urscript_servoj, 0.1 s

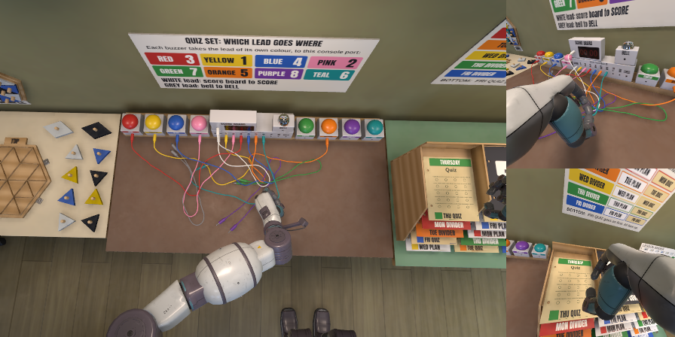R joints 119 74 -90 120 68 -76 77, 659 -352 341, 0 20 -98, 91 -41 -9, 10, tips 24 37 133, 26 80 135, 9 54 92. L joints 91 62 -96 122 22 -70 129, 680 251 92, 30 -31 -90, -73 -68 -1, 0, tips 25 -49 133, 29 -63 135, 9 -55 79. Torso joints 492. Base. Camera 544 338 1236, 22 0 -98, 2 -100 1
servoj([2.0755, 1.2968, -1.5707, 2.1031, 1.1823, -1.3347, 1.3380]) # right
rq_move(234) # right
set_thumb([0.024, 0.037, 0.133]) # right
set_index([0.026, 0.080, 0.135]) # right
set_middle([0.009, 0.054, 0.092]) # right
servoj([1.5869, 1.0829, -1.6734, 2.1260, 0.3872, -1.2193, 2.2581]) # left
rq_move(255) # left
set_thumb([0.025, -0.049, 0.133]) # left
set_index([0.029, -0.063, 0.135]) # left
set_middle([0.009, -0.055, 0.079]) # left
set_torso([0.492])
set_base([0.000, 0.000, 0.0000])

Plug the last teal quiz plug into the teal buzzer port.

servoj([2.0786, 1.2989, -1.5683, 2.1053, 1.1843, -1.3362, 1.3375]) # right
set_middle([0.009, 0.055, 0.092]) # right
servoj([1.5925, 0.9864, -1.6600, 2.1193, 0.4010, -1.3302, 2.3112]) # left
set_thumb([0.025, -0.057, 0.129]) # left
set_index([0.030, -0.056, 0.130]) # left
set_torso([0.491])
